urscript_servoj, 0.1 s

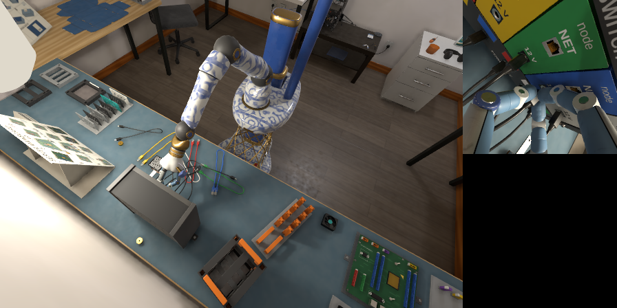R joints 21 42 11 92 15 2 34, 734 -129 131, 71 -5 -70, 28 -89 36, 6, tips 0 -13 145, 5 3 143, -13 5 145. Torso joints 514. Base. Camera 937 221 953, -49 -18 -85, -45 89 7
servoj([0.3680, 0.7277, 0.1975, 1.6063, 0.2588, 0.0363, 0.5961])
rq_move(245)
set_thumb([0.000, -0.013, 0.145])
set_index([0.005, 0.003, 0.143])
set_middle([-0.013, 0.005, 0.145])
set_torso([0.514])
set_base([0.000, 0.000, 0.0000])

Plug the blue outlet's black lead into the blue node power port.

servoj([0.4041, 0.7447, 0.2453, 1.6139, 0.2473, -0.0224, 0.5806])
rq_move(255)
set_thumb([-0.001, -0.003, 0.139])
set_index([-0.002, -0.001, 0.138])
set_middle([-0.001, -0.003, 0.138])
set_base([0.000, 0.000, 0.0001])
